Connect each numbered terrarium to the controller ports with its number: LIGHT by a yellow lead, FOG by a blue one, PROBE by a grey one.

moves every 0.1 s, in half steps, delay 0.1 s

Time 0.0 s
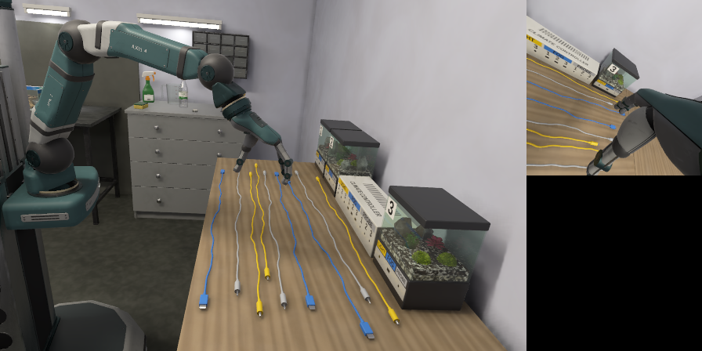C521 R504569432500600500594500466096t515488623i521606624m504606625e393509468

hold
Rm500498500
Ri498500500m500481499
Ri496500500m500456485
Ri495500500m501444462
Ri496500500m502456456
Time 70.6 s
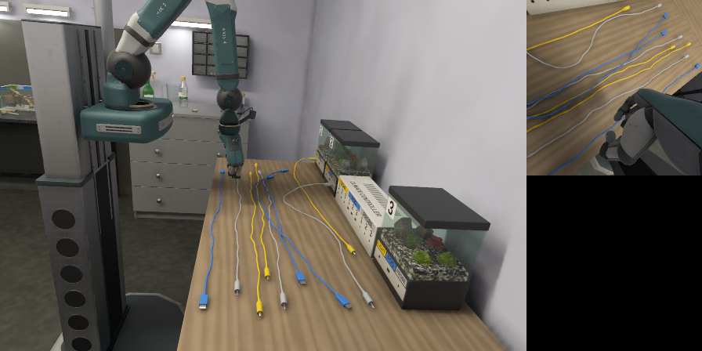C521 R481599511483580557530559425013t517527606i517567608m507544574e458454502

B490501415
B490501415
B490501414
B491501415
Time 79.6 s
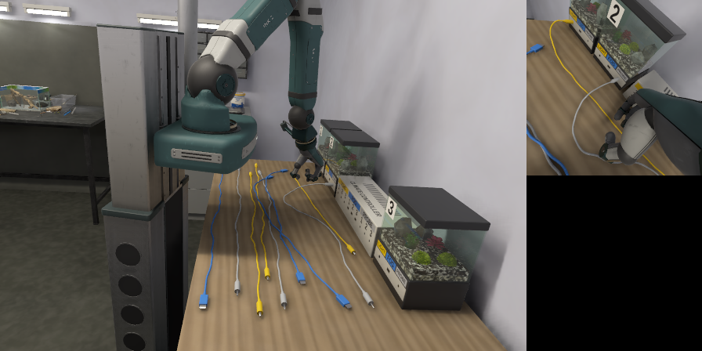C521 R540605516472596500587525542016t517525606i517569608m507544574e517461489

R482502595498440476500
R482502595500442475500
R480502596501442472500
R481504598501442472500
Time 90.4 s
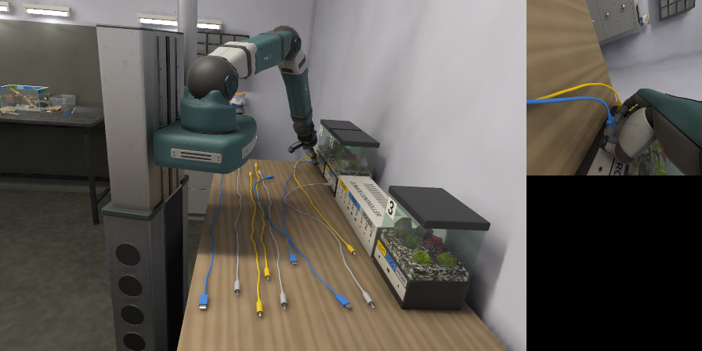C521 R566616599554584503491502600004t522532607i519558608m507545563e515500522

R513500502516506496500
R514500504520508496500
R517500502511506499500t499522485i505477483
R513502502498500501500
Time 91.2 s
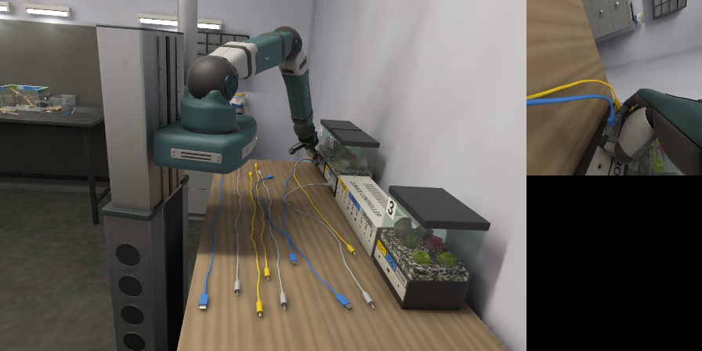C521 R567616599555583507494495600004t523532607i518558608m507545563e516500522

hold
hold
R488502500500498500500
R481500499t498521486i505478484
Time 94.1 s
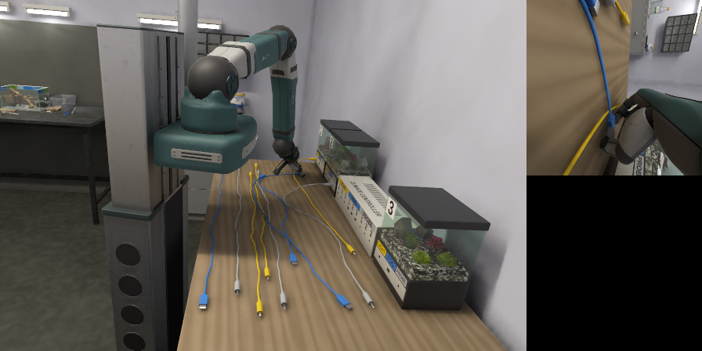C521 R550623584569570519474500597005t521532607i519558609m507545563e512500524

Rt500499500i500501500
Rt500496500i500503500
Rt500494500i500505500
R500492500t498491500i499510499m500499505
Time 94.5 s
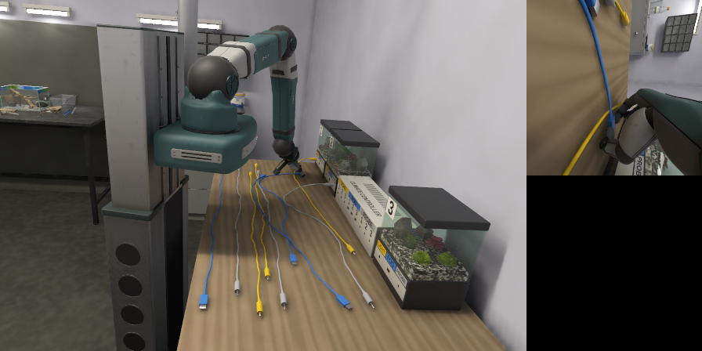C521 R550623584569570519474500597007t521531607i518560609m507545563e512500524

R498484501t497493500i499508499m500499506
R497472499499502503500t497499500i499504499m500500506
R495466498499504507500m500500506
R489472497495508516500m500500505
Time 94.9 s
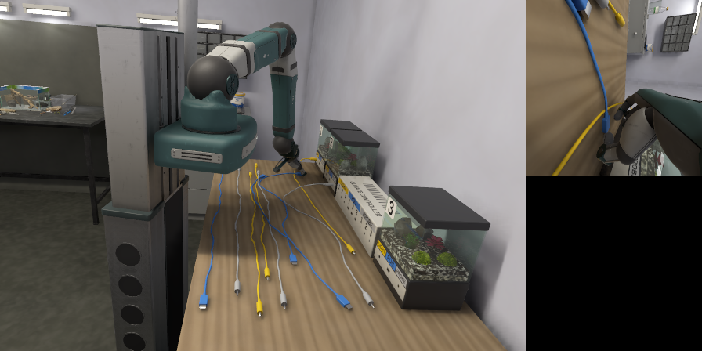C521 R550620584569570519474500597019t518523607i517569608m507544568e511496523

R486482499495512524500m500499504
R486492499495512524500
R488498500496510518500m500500501
R493500499497506511500
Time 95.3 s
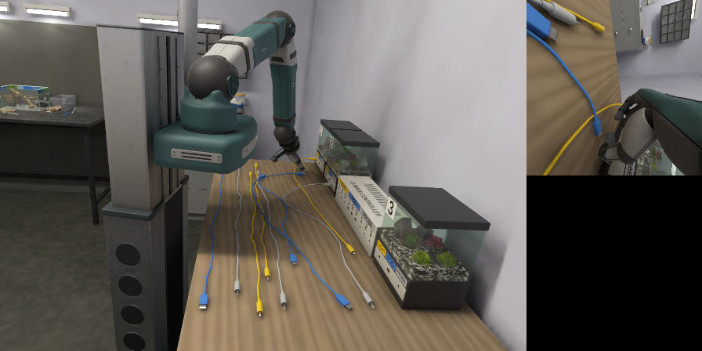C521 R547616583559580512481500598016t518525607i517568608m507543573e510490521

hold
hold
R500500500
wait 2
R503512501
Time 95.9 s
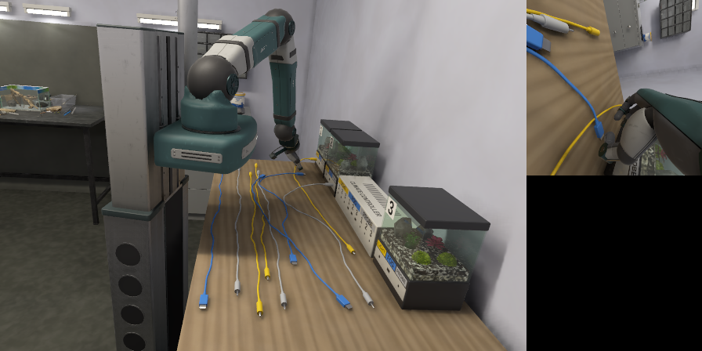C521 R546617583556583509484500599016t518525607i517568608m507544574e509489521

R505524502
R507530501500502500500
R507528501
R503524501
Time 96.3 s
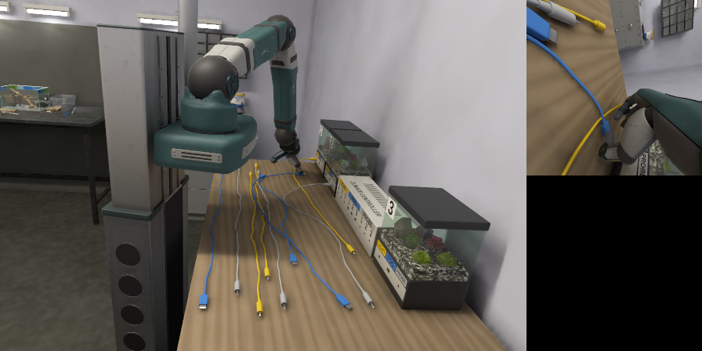C521 R547622583556583508485500599016t518525607i517568608m507544574e510493522

R500518500
R500512500
hold
R500504500
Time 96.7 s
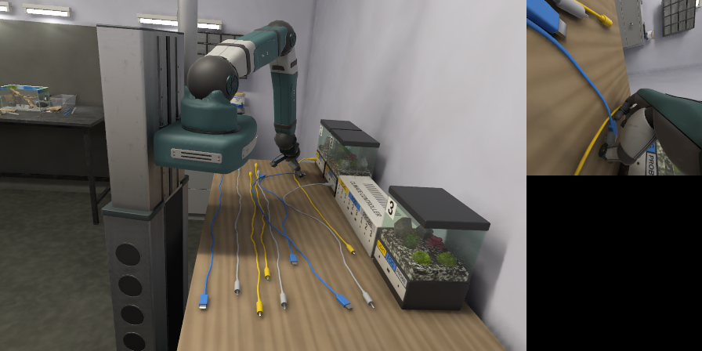C521 R547625584556583509485500599016t517525606i517568608m507544574e511496523

Rt500501500
hold
hold
Rt500505500i500496500
Rt501505500
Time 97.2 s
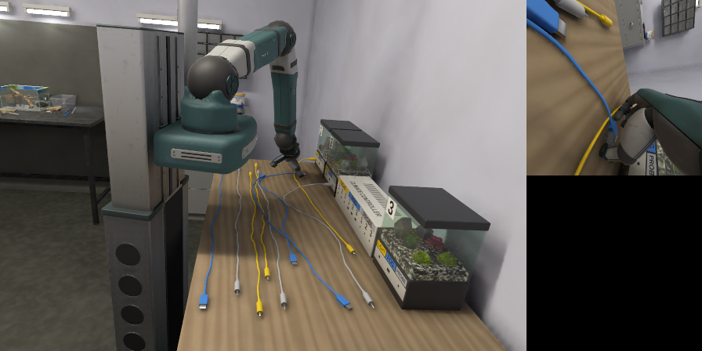C521 R547625584556583509485500599015t517526606i517567607m507544574e511497523

Ri501495500
Ri501496500
Ri500496500
Rt500498500i500496500
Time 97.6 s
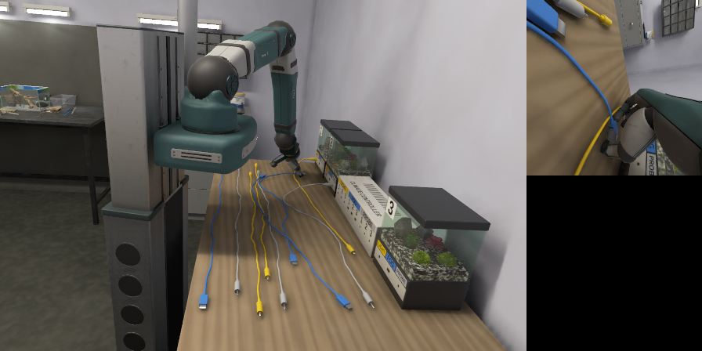C521 R547625584556583509485500599008t517531606i518563607m507544574e511497524

Rt500496500i500496501
Ri500496501
Ri500496501
Ri501495500
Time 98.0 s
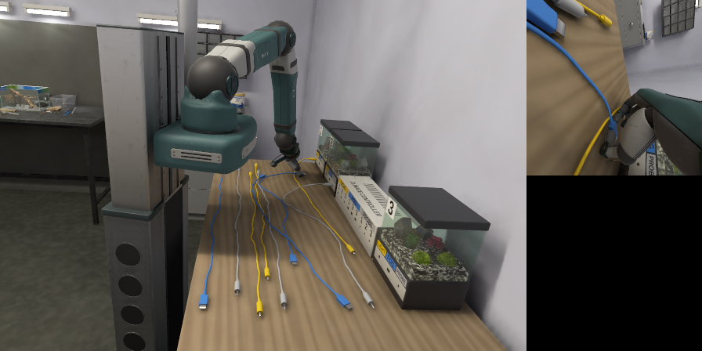C521 R547624584556583509485500599009t517527606i518560608m507544574e511497524

Ri501495500
Ri501495500
Rt500504499i500497499
Rt501514495i502489493m500500498
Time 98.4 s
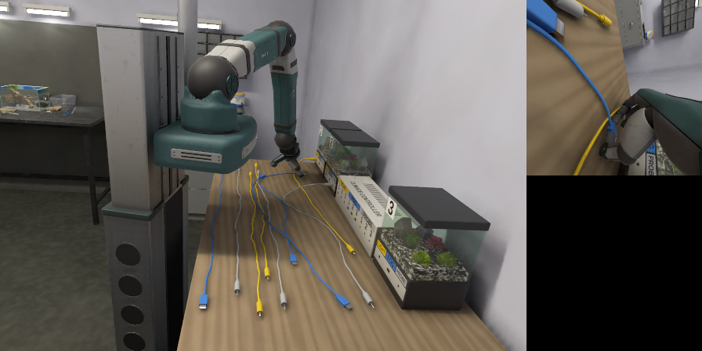C521 R547624584556583509485500599008t517526606i519556608m507544574e511497524

Rt503523489i504482487m500500497
Rt503525486i505478484m500500497
Rt503525485m500500497
Ri505476482m500500497
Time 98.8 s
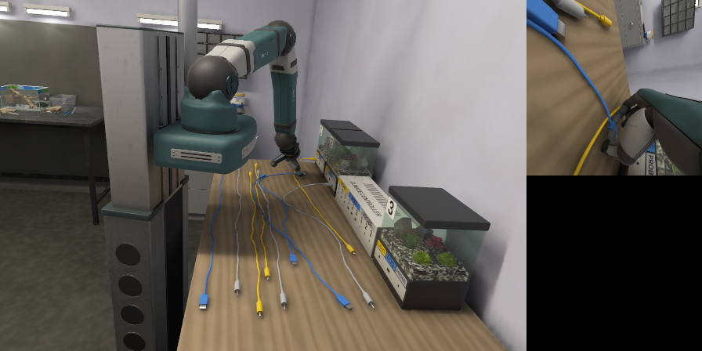C521 R547624584556583509485500599005t517531607i519557608m507544571e511496523

Rt504525483i506475481m500500497
Rt504525483m500500497
hold
R502502499i506474481m500500497
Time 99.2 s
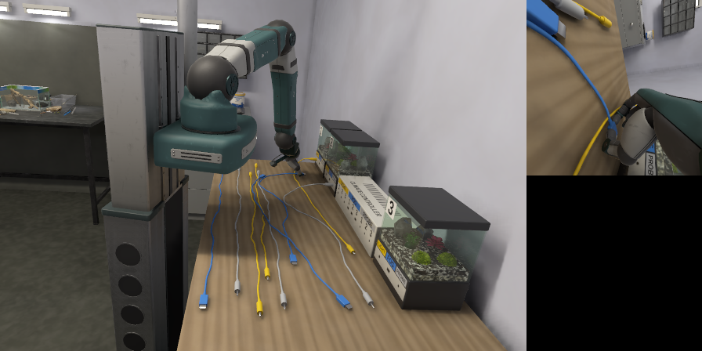C521 R547624584556583509485500599004t517531608i518557609m507544567e511496523

R500494500
R503482505
R507466512501502502500m500501498
R515460524t503521486i505478484m500500497
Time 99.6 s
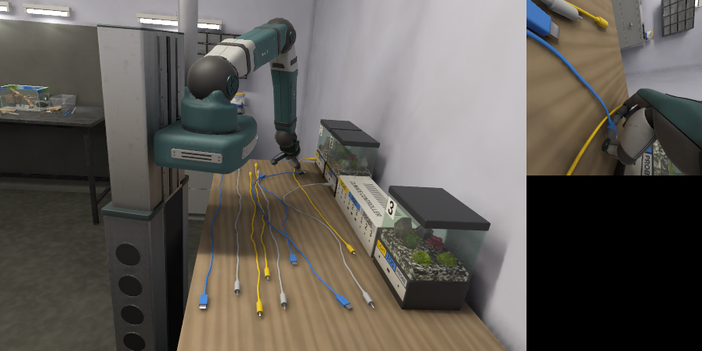C521 R548622584555583508485500599004t517531609i518557610m507544565e511495523

R527460540502504503500t502517489i504481488
R536472549501508506500t502513492i503484491m500501498
R543488552502508508500
R539502545503508505500
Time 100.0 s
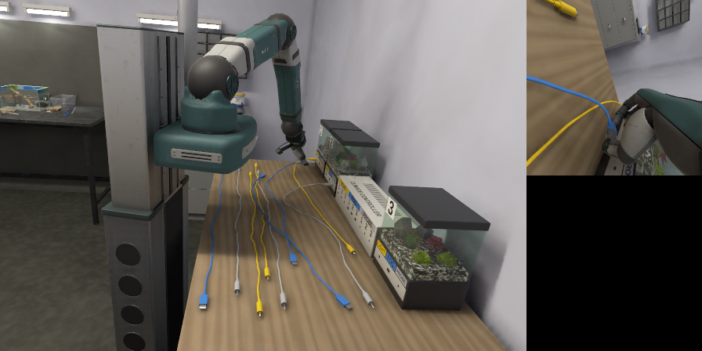C521 R554615593553585507489499599005t517531609i519557610m507545562e511492522

R528508530502506503500t501514491i503483489m500500501
R516506516i503484490
R507502508t502513492
hold
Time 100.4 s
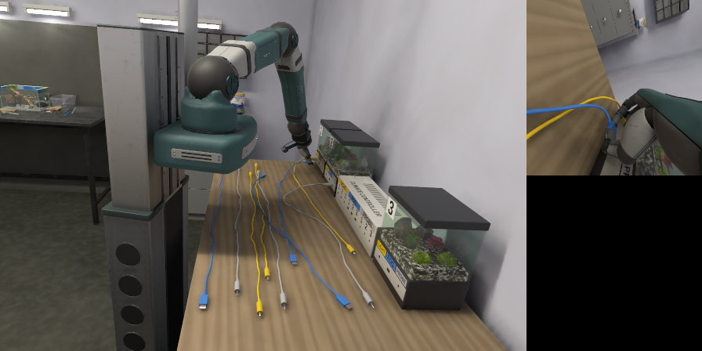C521 R559616599551586506493498600005t517531608i519557610m507545562e513497523

R500502500t501513492
hold
hold
hold
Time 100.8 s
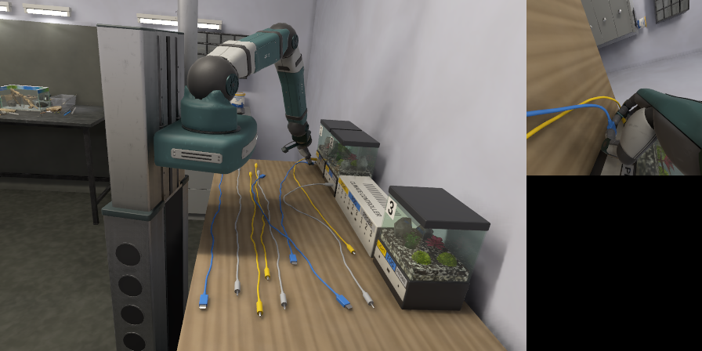C521 R559616599551586506492498600005t518531609i518557610m507545563e513498523

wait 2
R502498499500496496500
R504498500499492489500
R506498499498490488500
R506498499498490488500
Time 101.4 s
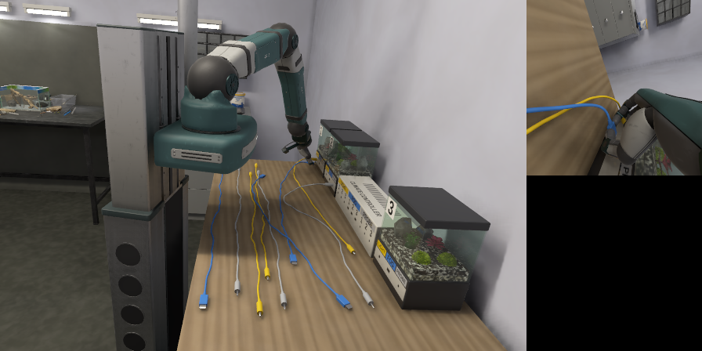C521 R560616599554584507490498599005t518531609i518557610m507545563e513498523

R504498500
R504498500
hold
hold
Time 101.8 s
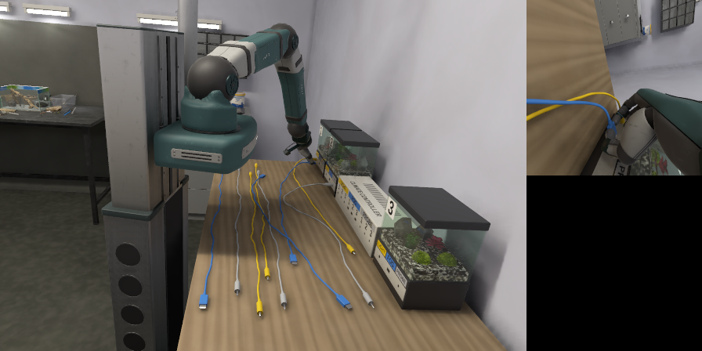C521 R561616599558581509485500599005t518531609i518557610m507545563e513498523

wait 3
R502500499497500499500
R503500501496498500500
R505500502
R509500500498500501500
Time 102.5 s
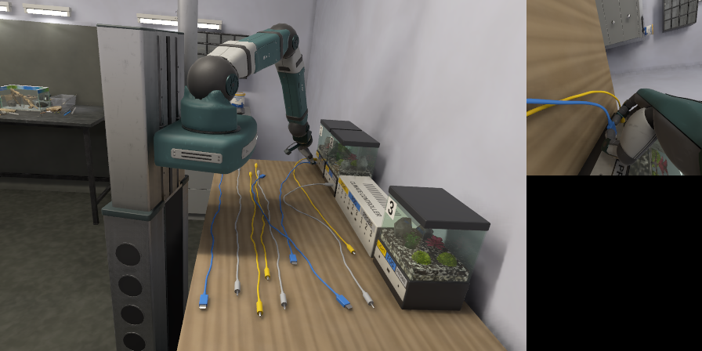C521 R561616599558581507484502599005t518531609i518557610m507545563e513498523

R512500500500502500500
R510500501
R507500501
R506498499t501514491i504483489
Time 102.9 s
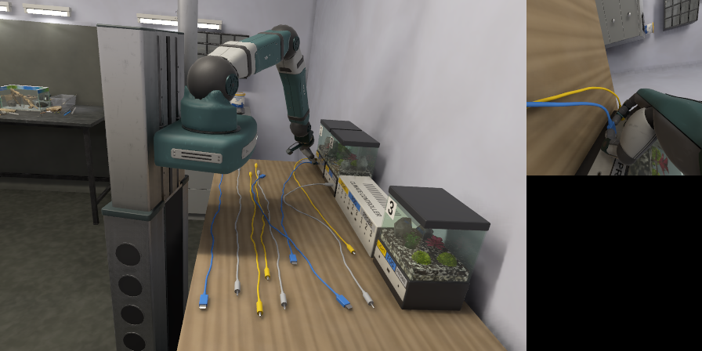C521 R563616600558581507485502599005t518531608i518557610m507545563e514499523

Rt501517490i504481487
Rt501519488i505479485
Rt501522486i505477483
Rt502524484i506475480
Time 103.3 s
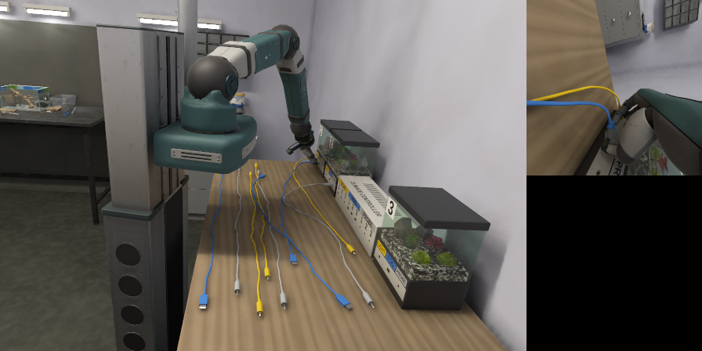C521 R563616599558581507485502599005t518531608i518557610m507545563e514499523

Rt502526482i506474478
hold
hold
hold
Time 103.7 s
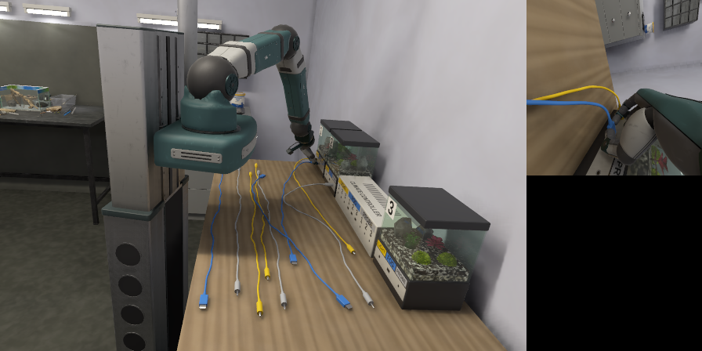C521 R564616599558581507485502599005t518531608i519557610m507545563e514499523

hold
R504500500504502500500
R507502501509504500500
R507502501511504499500
R507502501508504498500
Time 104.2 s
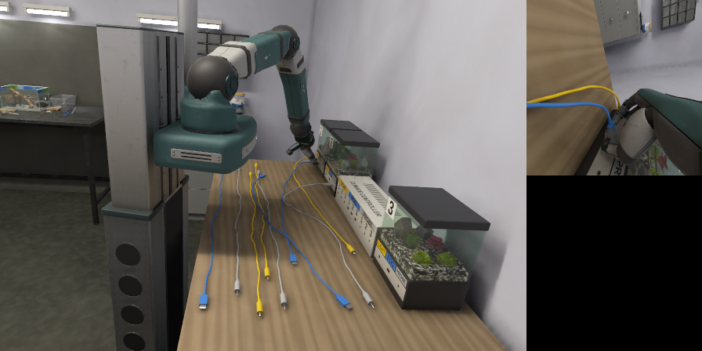C521 R564616600559581508487499599005t518532608i519557610m507545563e514499523

R509502500498500501500
R510500501488496502500
R512500500480494504500
R511502499480494504500
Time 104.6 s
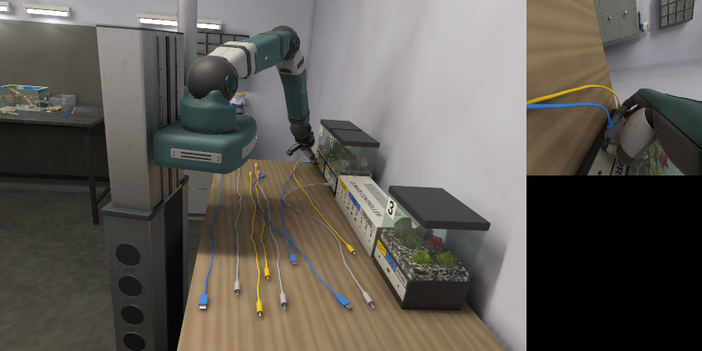C521 R564616600559581508487499599005t518531608i519557610m507545563e514500523

R513502499490498503500
R512502500503502501500
R512500500514506497500
R512500500520508496500
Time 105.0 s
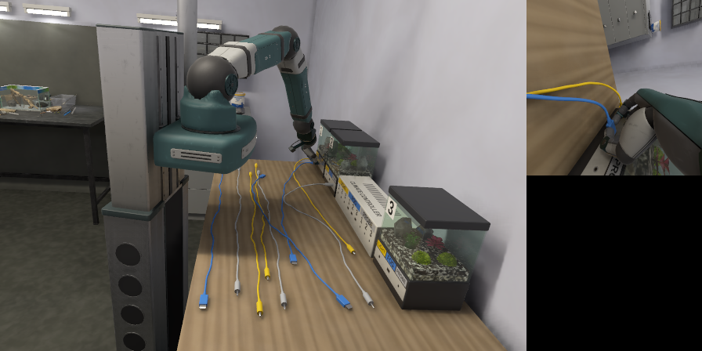C521 R565616599557582502485508598005t520532608i519557610m507545563e515500523

R512502500
R510502501498500501500
R504502500494498501500
R496500497
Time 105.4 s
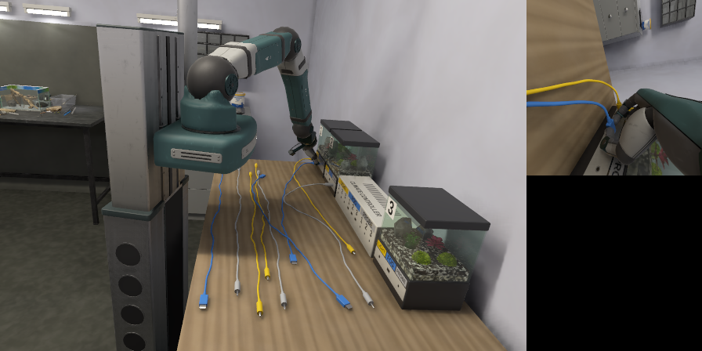C521 R566616600558581506487501599005t520532608i519557610m507545563e515501522

hold
R496500497
Rt499525482i506473477
hold
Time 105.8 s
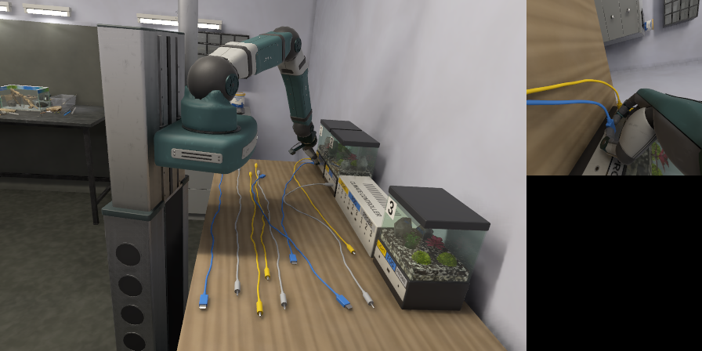C521 R566616600558581506487502599004t520532608i518557610m507545563e515500522

Rt499520488i505478484
Rt499507497i501491496
Rt500499500i500501500
Rt501496500i500503500
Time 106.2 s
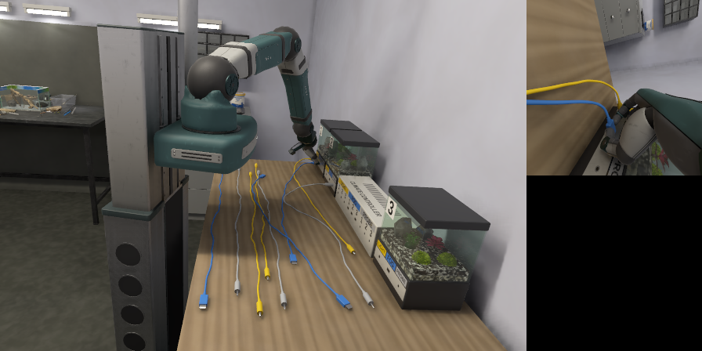C521 R566616600558581506487502599005t520532608i518557610m507545563e515500522

R499498498t501494501i500505499
R498498497t498491499i499511498m500499505
R495496496t498497499i499509498m500498507
R492492498500498500500t498501498i500505498m500499508
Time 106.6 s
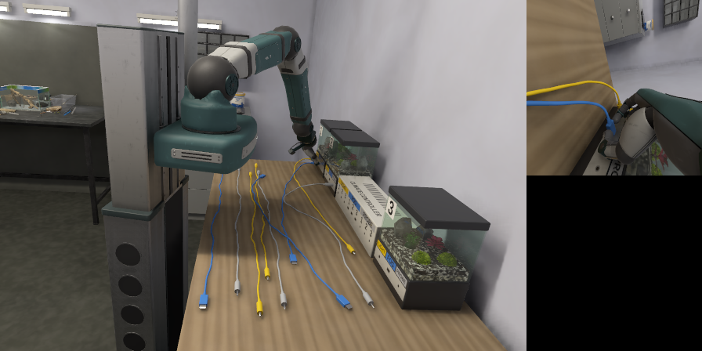C521 R566616599558581506487502599011t520527609i518561610m507545563e515500522

R488486500i500500499m500500506
R478474498500498500500t499503499i500498500m500500505
R468462495501498502500
R462458489507506508500i500499500
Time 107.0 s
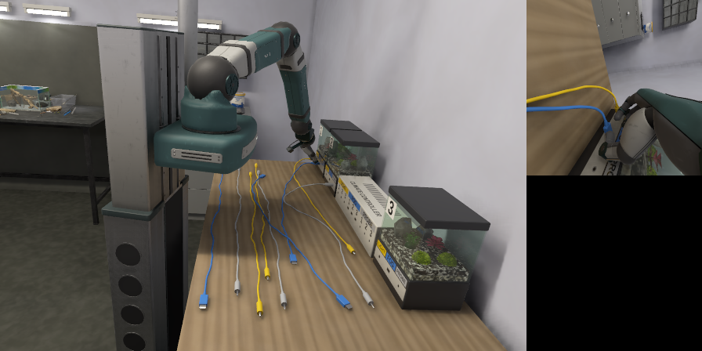C521 R563613599558581507486502599014t518527607i517567608m507544572e513496522

R461464483512516518500
R463480475518528529500
R466494468524536535500
R464500465527540540500
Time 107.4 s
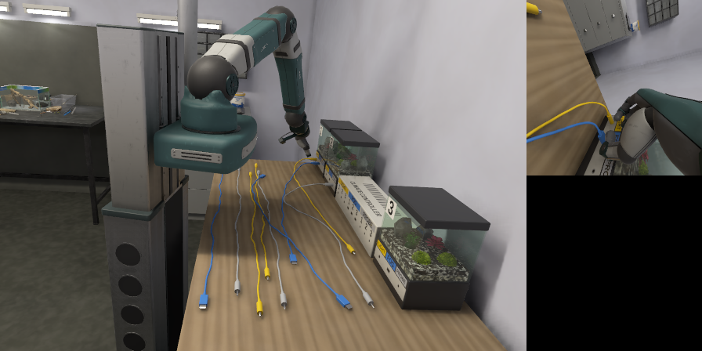C521 R554606595548587508497492600012t517528607i517566608m507543574e510487519

R462500464528540542500
R451500461528540542500
R443500459529538544500
R435502456529538544500
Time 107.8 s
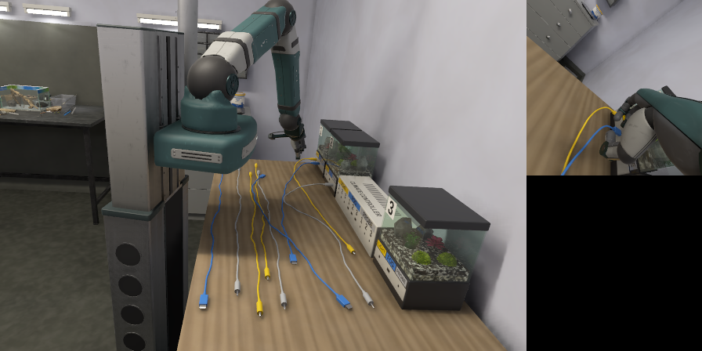C521 R545606588524596516530477592012t517528607i517566608m507543574e509482518

R432502455530536545500
R430502456528534546500
R430506456528534546500
R429518455527534549500
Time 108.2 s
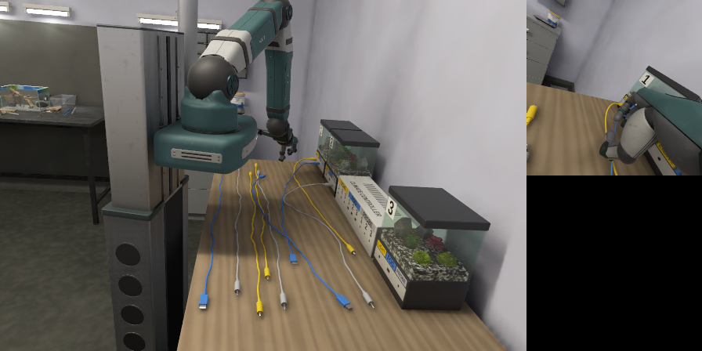C521 R530606579498594534562474574012t517528607i517566608m507543574e506480517

R427530456527532549500
R428542457526530547500
R435548461525526545500
R451540470518520536500
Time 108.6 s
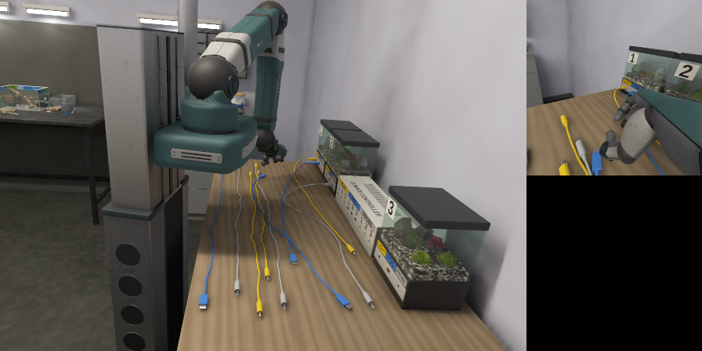C521 R514611570477581555584488553012t517528607i517566608m507543574e503486523

R467526482511512524500
R483512489
R493504495502502503500
hold
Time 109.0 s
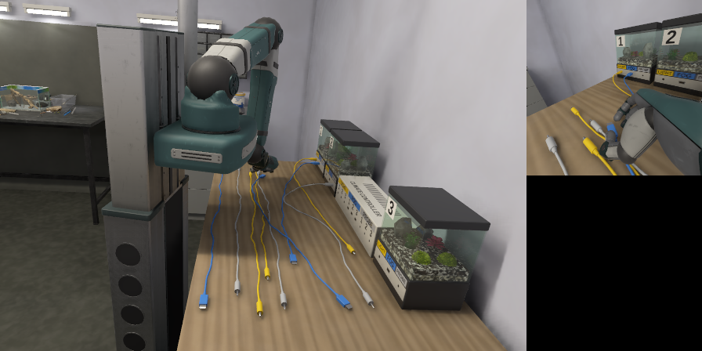C521 R506617566469570564590500544012t517528607i517566608m507543574e501495527

hold
hold
R498500501498494492500t499496500i499504500
R498498501496488484500
